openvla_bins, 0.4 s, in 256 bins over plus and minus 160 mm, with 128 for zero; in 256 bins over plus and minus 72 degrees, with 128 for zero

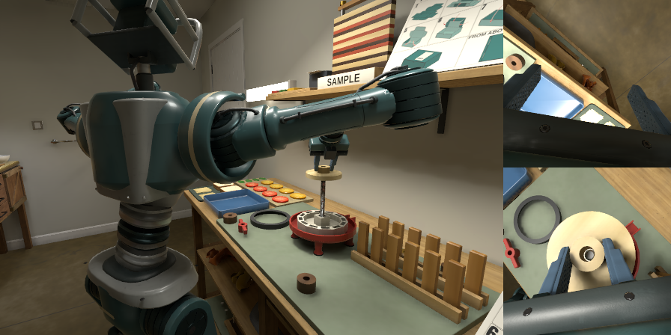R 239 -2 875, 6 69 72, 100 -1 -7, 39. L -378 -99 1064, 2 98 20, -82 -9 56, 110. Base. Camera 461, -2 -98 -20

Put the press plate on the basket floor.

128 163 135 128 128 128 1 128 128 128 128 128 128 255 128 128 128
